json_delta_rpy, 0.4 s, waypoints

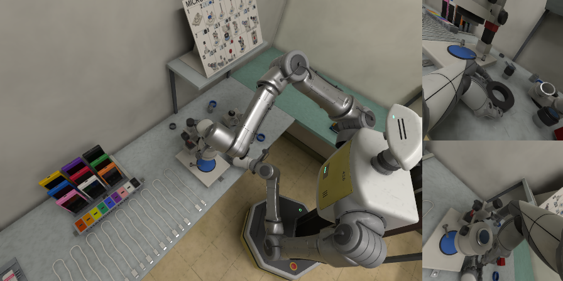R 635 13 259, -16 -27 -95, 81 -59 3, 96, tips 9 -6 134, 25 104 137, 7 108 136, -11 43 71. L 521 -136 18, 40 -77 -50, -89 -46 -1, 47, tips 11 -7 134, 17 -94 136, 7 -47 75, -11 -44 68. Base. Camera 501 491 995, 13 -54 -83, -94 -34 7

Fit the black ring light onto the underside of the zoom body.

{"right": {"position": {"x": -4.0, "y": -18.7, "z": -10.6}, "rotation": {"roll": 1.8, "pitch": 0.2, "yaw": 4.3}, "grip": 1.00, "thumb": {"thumb_x": -1.0, "thumb_y": -3.5, "thumb_z": -0.5}, "index": {"index_x": 0.5, "index_y": 7.5, "index_z": -2.0}, "middle": {"middle_x": 0.0, "middle_y": 4.5, "middle_z": 0.0}, "ring": {"ring_x": 0.0, "ring_y": -0.1, "ring_z": 0.0}}, "left": {"position": {"x": 0.6, "y": 1.8, "z": 11.2}, "grip": 0.32, "thumb": {"thumb_x": 0.9, "thumb_y": -21.6, "thumb_z": -1.8}, "index": {"index_x": 1.0, "index_y": 20.4, "index_z": -1.3}, "middle": {"middle_x": 0.0, "middle_y": 0.0, "middle_z": -5.1}, "ring": {"ring_x": 0.0, "ring_y": -1.0, "ring_z": -4.9}}, "base": {"forward": 0.1, "left": 0.1, "turn_left": 0.0}}
